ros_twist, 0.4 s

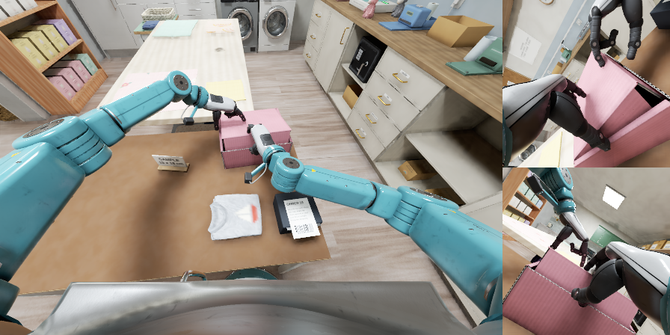R 547 2 951, 59 31 -75, 75 13 65, 29, tips 15 17 124, 15 78 126, 6 44 75. L 646 75 946, 22 -16 -96, -23 95 -21, 67, tips 16 12 123, 16 -97 126, 6 -44 74. Base. Head 0 54. Camera 136 0 1365, 58 0 -81, 0 -100 0

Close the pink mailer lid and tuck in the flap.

right_twist: {linear: {x: -0.005, y: -0.001, z: -0.023}, angular: {x: 0.00, y: 0.00, z: 0.00}}
right_gripper: {position: 0.027}
right_thumb: {thumb_x: 0.000, thumb_y: 0.000, thumb_z: 0.000}
right_index: {index_x: 0.000, index_y: -0.003, index_z: 0.000}
right_middle: {middle_x: 0.000, middle_y: 0.000, middle_z: 0.000}
left_twist: {linear: {x: 0.001, y: -0.003, z: 0.011}, angular: {x: 0.15, y: 0.01, z: 0.00}}
left_gripper: {position: 0.071}
left_thumb: {thumb_x: 0.000, thumb_y: 0.000, thumb_z: 0.000}
left_index: {index_x: -0.001, index_y: -0.015, index_z: -0.004}
left_middle: {middle_x: 0.000, middle_y: 0.000, middle_z: 0.000}
cmd_vel: {linear: {x: 0.000, y: 0.000}, angular: {z: 0.000}}
head: {pan: 0.00, tilt: 0.00}
